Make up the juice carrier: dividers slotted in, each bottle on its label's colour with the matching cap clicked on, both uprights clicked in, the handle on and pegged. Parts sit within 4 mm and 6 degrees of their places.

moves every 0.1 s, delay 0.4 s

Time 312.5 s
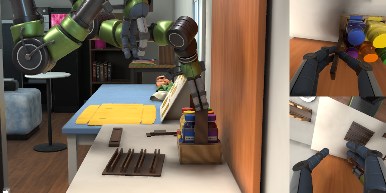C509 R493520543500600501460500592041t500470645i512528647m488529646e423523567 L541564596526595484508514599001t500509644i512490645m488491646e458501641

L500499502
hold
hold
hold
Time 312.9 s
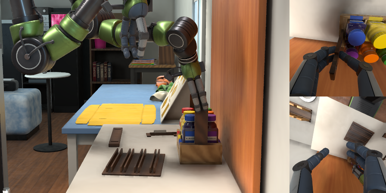C509 R492520543500600501460500592041t500470645i512528647m488529646e423523567 L541564596526595484508514599001t500509644i512490645m488491646e458501641

hold
L500499501500500500500
L499498502
L499496502
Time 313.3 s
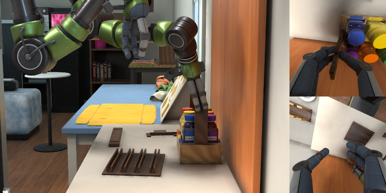C509 R493520543500600501460499592041t500470645i512528647m488529646e423523567 L541564596526595484508514599001t500508644i512490646m488490646e457502641

hold
hold
hold
hold
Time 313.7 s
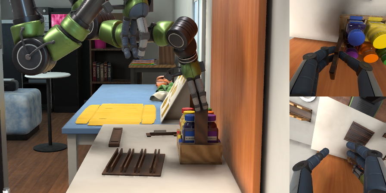C509 R493520543500600501460499592041t500470645i512528647m488529646e423523567 L541564596526595484508514599001t500508644i512490646m488490646e457502641

hold
Rt500493501i500507500m500506501 Lt500486493i500512495m500513494
Rm500506501 L500498501t500501500i500501500m500501500
Rm500505500 Lt500501500i500499500m500499500
Rt500498500 L499496501t500502500i500498500m500498500
Ri500501500 L499488502t500502499i500497499m500497499
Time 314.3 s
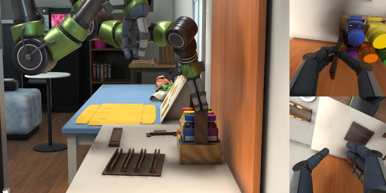C509 R493520543500600501460499592043t500469645i512530647m488530647e423523567 L541564596525595484508514599002t500509644i512489646m488490646e457502641

Rm500501500 L499477502
L499464501t500501500
L498454502t500502501m500498500
L497450505501503502500t500503501i500500501
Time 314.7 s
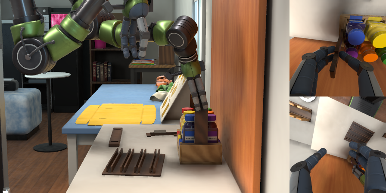C509 R493520543500600501460500592054t500464646i512535647m488534647e423523567 L541563596526595484508514599007t500511644i512487646m488487647e457502641

L495451512502507503500t500503501i500499501
L490454528503513506500
R499500503 L484459545504517507500t500502501
R499504513500497500500 L475468562504518506500
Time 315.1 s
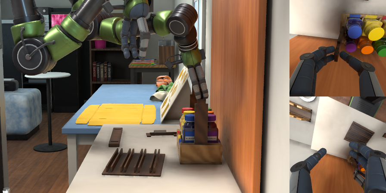C509 R493520543500600501460499592054t500464646i512535647m488535647e423523567 L541551596526595484509514599011t500514644i512485646m488485646e457502641

R500510526500495501500 L468477572503517504500
R499518545500491501500 L463487578502514502500
R499526562501489501500 L461494581502511501500
R497531574502487501500 L459499581502509500500
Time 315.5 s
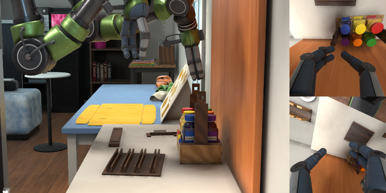C509 R493520544500600501459499591054t500464646i512535647m488535647e423523567 L537538607517597484523512597014t500516645i512485646m488485646e456506647

R495534581502486501500 L459503581502507499500
R494536584502485501500 L459505580502506499500
R493537585502484501500 L459507579502505499500
R492538585502483501500 L459508578502505500500
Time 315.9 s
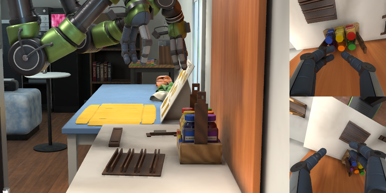C509 R493527560499600501450499587054t500464646i512535647m488535647e417524569 L526535631514598484536510593015t500516645i512485646m488485646e444516660

R490538584501482501500 L459508578502505500500
R489538584500481501500 L459507579503505501500
R487538584500481501500 L459507579503505501500
R486538584500480501500 L459506578504505502500
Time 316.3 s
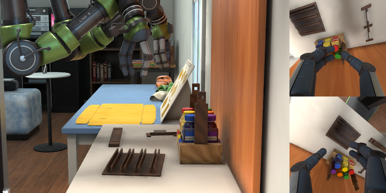C509 R491538585497600502437497577054t500464646i512535647m488535647e412524571 L514537655514598484542509591015t500516645i512485646m488485646e427522673

R484538584499479501500 L459505578505505503500
R482538583499478501500 L460503578506505505500
R480538583499478501500 L460501578507504506500
R477539582500478500500 L461498578509503507500
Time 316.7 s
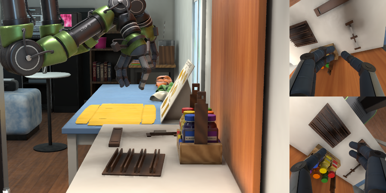C509 R488550611496600500423497563054t500464646i512535647m488535647e412524573 L502539680512598486546507588015t500516645i512485646m488485646e411524679

R475540580501478499500 L462495577510501508500
R474544577502477498500 L463493574510496507500
R473548573502476498500 L465492567508492506500
R475554564503474498500 L471494553505490503500
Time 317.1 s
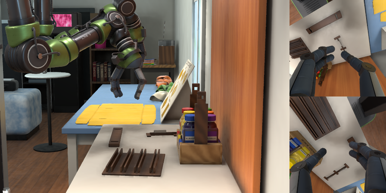C509 R482562636495600496410497544054t500464646i512535647m488535647e416523580 L489540704506599491550505586015t500516645i512485646m488485646e403524678

R478556553504475498500 L479496538502490500500
R484549537504479498500 L487498522
R490538522504485499500
R495523511503491499500
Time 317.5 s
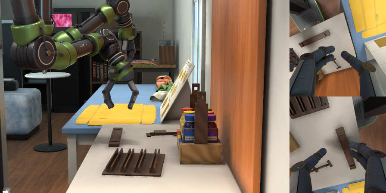C509 R475576659498600496402499520054t500464646i512535647m488535647e417521589 L479538726499600500545501589015t500516645i512485646m488485646e404524676

hold
hold
hold
hold
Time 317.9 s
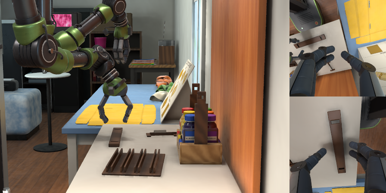C509 R471590669500600499400500501054t500464646i512535647m488535647e417521592 L476538732500600500540500592015t500516645i512485646m488485646e404524676

hold
L499499499
hold
R499499498 L499499498
R499499497 L499499497
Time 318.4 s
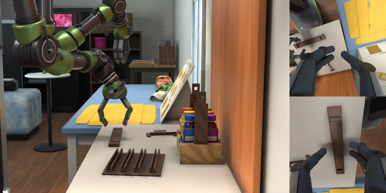C509 R471591669500600500400500500054t500464646i512535647m488535647e417521592 L476538732500600500540500592015t500516645i512485646m488485646e404524676

hold
hold
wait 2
R499508499
R500516498
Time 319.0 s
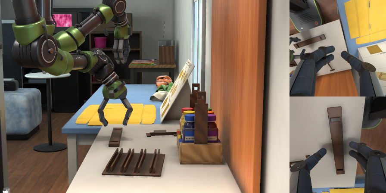C509 R471591669500600500400500500054t500464646i512535647m488535647e417521591 L476538731500600500540500592015t500516645i512485646m488485646e404524676

R500523498
R500525498
R499525499
R499524499
R499520499
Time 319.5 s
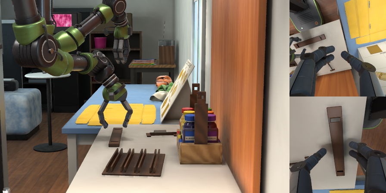C509 R471595668500600500400500500054t500464646i512535647m488535647e418521592 L476538731500600500540500592015t500516645i512485646m488485646e404524676

R499515499
R499509499
hold
hold
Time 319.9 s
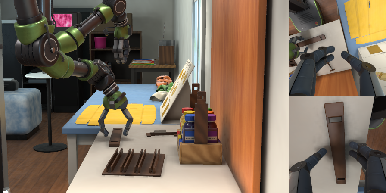C509 R471602668500600500400500500054t500464646i512535647m488535647e419520594 L476538731500600500540500592015t500516645i512485646m488485646e404524676

hold
hold
Rt500505500i500495500m500495500
hold
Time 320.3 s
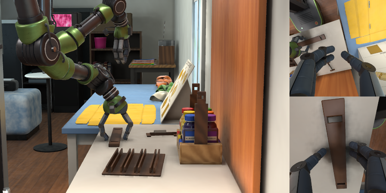C509 R471605668500600500400500500054t500464646i512535647m488535647e419520595 L476538731500600500540500592015t500516645i512485646m488485646e404524676

Rt500505500i500495500m500495500
Rt500506500i500495500m500495500
Rt500506500i500495500m500495500
Rt500506500i500494500m500494500
Rt500506500i500494500m500494500
Rt500501500i500499500m500499500
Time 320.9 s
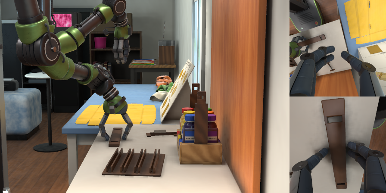C509 R471605668500600500400500500044t500469646i512530647m488530647e419520595 L476538731500600500540500592015t500516645i512485646m488485646e404524676

Rt500509497i500494498m500494498
Rt500517494i500488496m500488496
Rt500523491i500483494m500483494
hold
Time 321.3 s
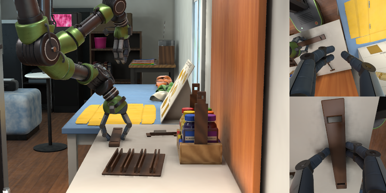C509 R471605668500600500400500500035t500474646i512526647m488526647e419520595 L476538731500600500540500592015t500516645i512485646m488485646e404524676

R499493499i500482495m500482495
R499484499
R504470496m500482494
R513456491498501502500
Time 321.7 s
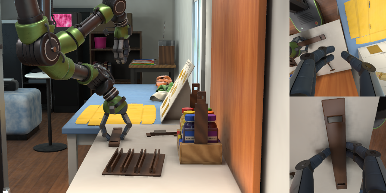C509 R471605668500600500400500500032t500476645i512525647m488525647e419520595 L476538731500600500540500592015t500516645i512485646m488485646e404524676

R524444485497501502500
R535437478496500502500
R543434473
R549434469498498500500
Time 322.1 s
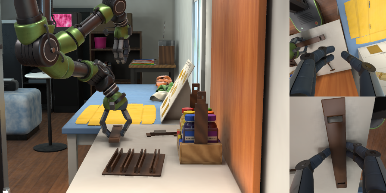C509 R472598668500600500400500500032t500476645i512525647m488525647e418520592 L476538731500600500540500592015t500516645i512485646m488485646e404524676

R552435466
R554438463500498499500
R555441460501499498500
R557445457502499498500
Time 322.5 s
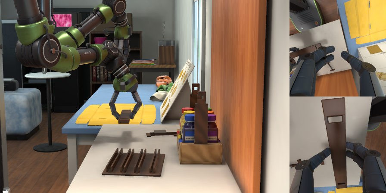C509 R484578661498600496400498500032t500476645i512525647m488525647e421521590 L476538731500600500540500592015t500516645i512485646m488485646e404524676

R557448454503500498500
R558451451503500498500
R559455448503502498500
R559461445502503498500
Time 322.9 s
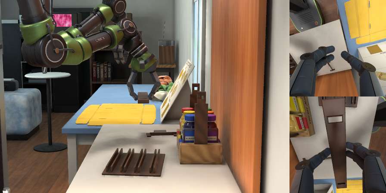C509 R502560649499600497400499498032t500476645i512525647m488525647e426520589 L476538731500600500540500592015t500516645i512485646m488485646e404524676

R559468442501505497500
R558477439499506497500
R552489443498505498500
R543501453498502500500
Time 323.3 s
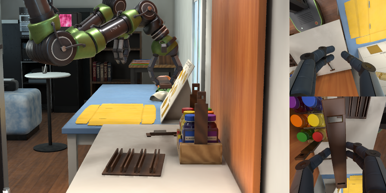C509 R520546635501600500400501499032t500476645i512525647m488525647e434518588 L476538731500600500540500592015t500516645i512485646m488485646e404524676

R531510467499499501500
R518513480501498502500
R508511490
hold
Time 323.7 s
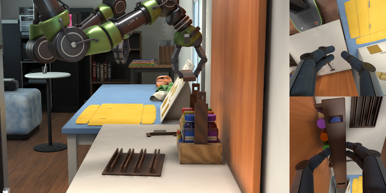C509 R537541617502600499400502504032t500476645i512525647m488525647e444515585 L476538731500600500540500592015t500516645i512485646m488485646e404524676

hold
hold
hold
R500499503500499502500
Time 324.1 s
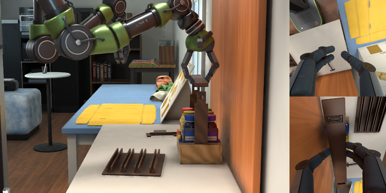C509 R542545613500600500400500503032t500476645i512525647m488525647e446514584 L476538731500600500540500592015t500516645i512485646m488485646e404524676

R500499506499499503500
R500498506499499503500 L499499499
hold
hold
hold
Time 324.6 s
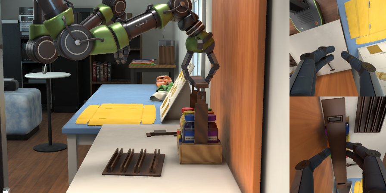C509 R542545613499600500400499502032t500476645i512525647m488525647e447514584 L476538731500600500540500592015t500516645i512485646m488485646e404524676

R499499500
hold
hold
R499501499
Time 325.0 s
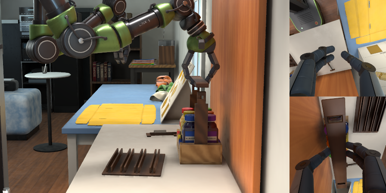C509 R542545614497600499400497502032t500476645i512525647m488525647e448513585 L476538731500600500540500592015t500516645i512485646m488485646e404524676

R499504499500500501500
R499506499
R499506499
R498505499
hold
R498502500t500520493i500482494
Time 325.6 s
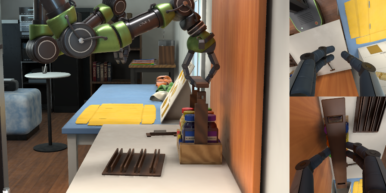C509 R542546614497600499400497502032t500476645i512525647m488525647e449513585 L476538731500600500540500592015t500516645i512485646m488485646e404524676

R499501501
R500501501
R501500500
R501500498
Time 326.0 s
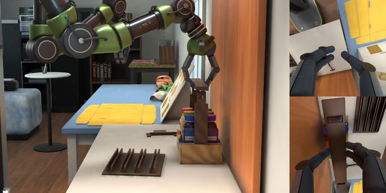C509 R542548614496600499400496502032t500476645i512525647m488525647e448513585 L476538731500600500540500592015t500516645i512485646m488485646e404524676

R500500497
R498500496
R497501497
R496501499
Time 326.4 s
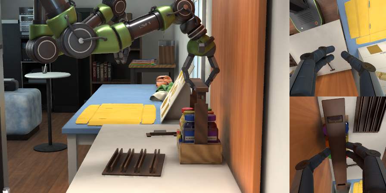C509 R542548615496600499400496502032t500476645i512525647m488525647e449513585 L476538731500600500540500592015t500516645i512485646m488485646e404524676

R497501501
R498501502
R500502502
R501502501
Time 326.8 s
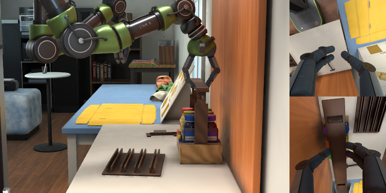C509 R542548614496600499400496502032t500476645i512525647m488525647e448513585 L476538731500600500540500592015t500516645i512485646m488485646e404524676

R501503499
R499504498
R500500499
hold
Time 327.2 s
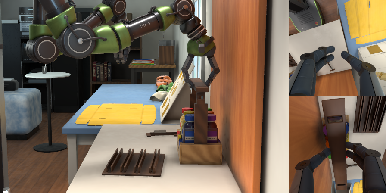C509 R542548615497600499400497502032t500476645i512525647m488525646e448513585 L476538731500600500540500592015t500516645i512485646m488485646e404524676

hold
hold
hold
hold
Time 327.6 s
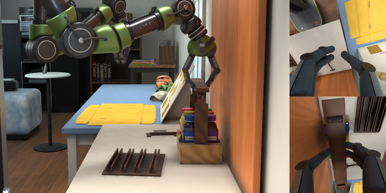C509 R543548615497600499400497502032t500476645i512525647m488525646e449513585 L476538731500600500540500592015t500516645i512485646m488485646e404524676

R499497499
R499494499
R500491499
R500491499
R499493499
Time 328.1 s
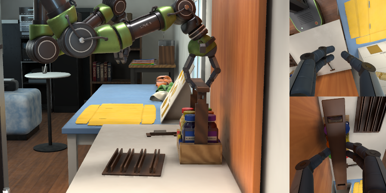C509 R543548615496600499400496502032t500476645i512525647m488525646e449513585 L476538731500600500540500592015t500516645i512485646m488485646e404524676

hold
hold
hold
hold
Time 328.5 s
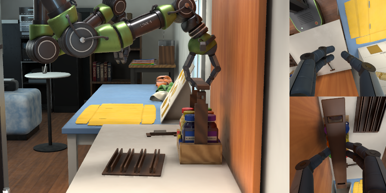C509 R543547615496600499400496502032t500476645i512525646m488525646e449512585 L476538731500600500540500592015t500516645i512485646m488485646e404524676

hold
R498501499
R497503499
R496504499500499499500
R496504499
R496503499
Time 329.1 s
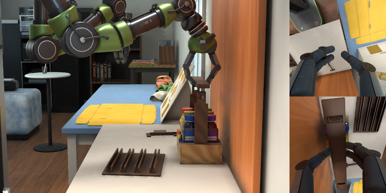C509 R543546615496600499400496502032t500476645i512525646m488525646e449512585 L476538731500600500540500592015t500516645i512485646m488485646e404524676

hold
R499501497
hold
R502501498
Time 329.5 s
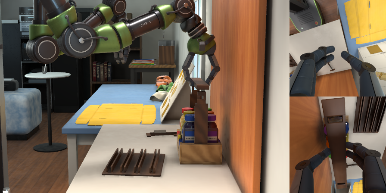C509 R542547614497600499400497501032t500476645i512525646m488525646e448513585 L476538731500600500540500592015t500516645i512485646m488485646e404524676

hold
R501500502
R499500503500501500500
R497500503
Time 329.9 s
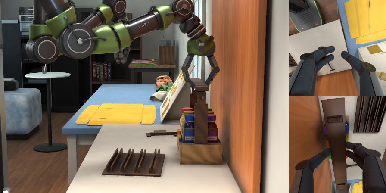C509 R542548614497600499400497501032t500476645i512525647m488525646e448513585 L476538731500600500540500592015t500516645i512485646m488485646e404524676

R496500501
R496500498
R497501496
R499501495500499500500
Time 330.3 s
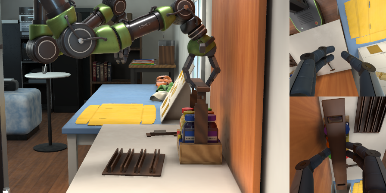C509 R543548615497600499400497501032t500476645i512525647m488525646e448513585 L476538731500600500540500592015t500516645i512485646m488485646e404524676

R500501496
R502501498
R501502500
R500503500
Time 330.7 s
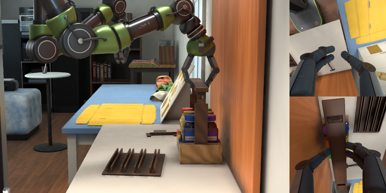C509 R542548614497600499400497502032t500476645i512525647m488525646e448513585 L476538731500600500540500592015t500516645i512485646m488485646e404524676

R498505500
R498499499
hold
R499499499
